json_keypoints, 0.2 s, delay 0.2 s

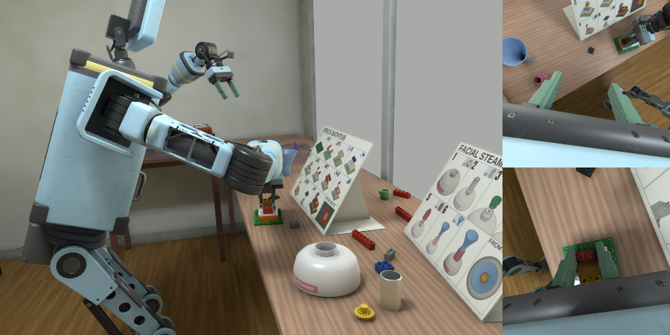R 493 -115 54, 23 44 -87, 90 -44 1, 30. L 519 207 403, 26 -44 -86, -86 -52 0, 71. Base. Camera -70 -1240 478, 40 88 -24, 90 -43 -7
{"right": {"points": [466.2, -168.0, 157.8, 470.9, -103.4, 53.7, 515.8, -125.7, 54.0]}, "left": {"points": [487.5, 259.1, 506.3, 479.9, 183.1, 403.0, 558.2, 230.2, 403.1]}, "base": [0.0, 0.0, 0.000]}

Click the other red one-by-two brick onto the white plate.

{"right": {"points": [468.1, -165.4, 160.8, 484.6, -110.0, 55.2, 502.5, -118.9, 55.2]}, "left": {"points": [490.1, 258.7, 506.5, 482.4, 182.7, 403.3, 560.7, 229.8, 403.3]}, "base": [0.0, -0.2, 0.000]}
